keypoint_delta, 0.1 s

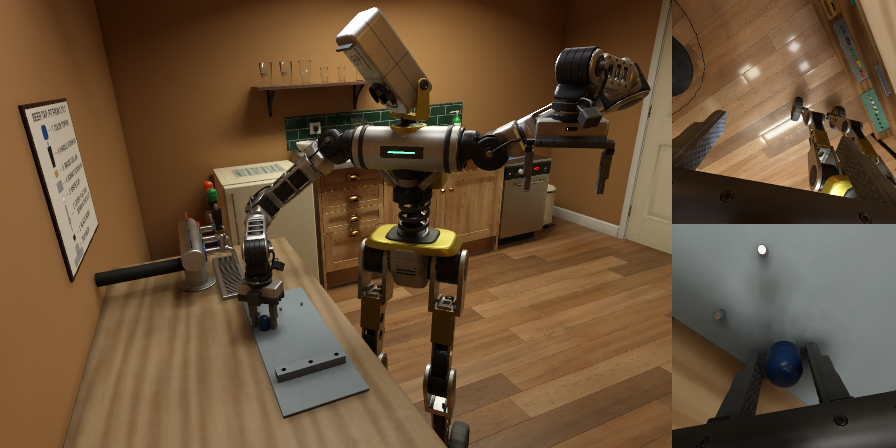R -221 617 960, 0 100 0, 96 0 -28, 43. L 416 218 765, 0 100 0, -91 0 41, 110. Base. Camera 641, -2 34 94, 100 5 0

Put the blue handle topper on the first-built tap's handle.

R500499500538500489462500511 L500500500 B500500500
